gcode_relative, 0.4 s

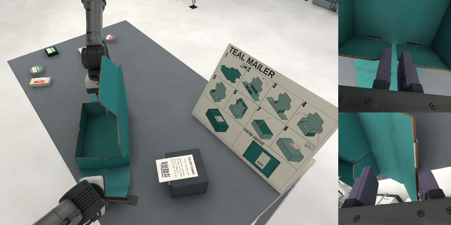R 370 -224 65, 0 56 -83, 2 -83 -56, 57. L 356 134 78, 1 -16 -99, -100 -4 0, 13. Base. Camera 535 -574 751, 6 68 -73, 100 -9 0

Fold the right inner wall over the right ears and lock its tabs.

T1 G91 G1 X2.9 Y-4.3 Z7.6 A1.9 B-10.0 C-7.0 S3.4
T2 G91 G1 X0.0 Y0.0 Z0.0 A0.0 B0.0 C0.0 S14.6
